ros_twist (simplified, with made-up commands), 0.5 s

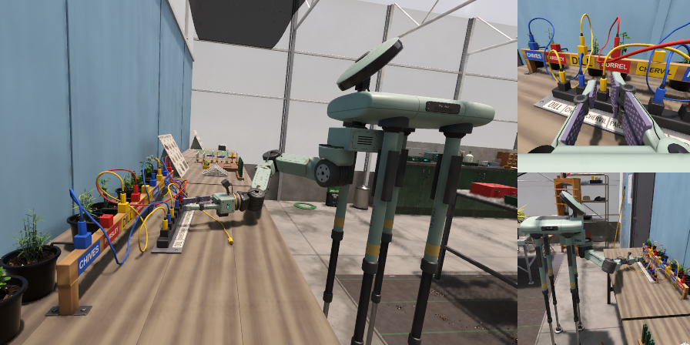R 753 91 904, 94 35 -3, 35 -94 2, 22. Base. Camera 654 966 1174, -14 -98 -16, -99 13 8

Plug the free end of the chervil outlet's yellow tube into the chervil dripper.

twist: {linear: {x: -0.025, y: 0.040, z: 0.124}, angular: {x: -0.05, y: 0.34, z: -0.46}}
gripper: {position: 0.019}
cmd_vel: {linear: {x: 0.000, y: 0.000}, angular: {z: 0.000}}
